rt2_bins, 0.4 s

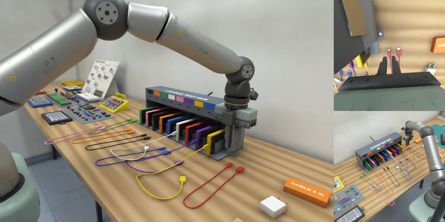R 621 -283 70, 0 0 -100, 6 -100 0, 13. Base. Camera 89 -596 344, 63 73 -28, 76 -65 1

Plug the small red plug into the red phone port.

0 125 128 120 144 128 130 225 128 128 128
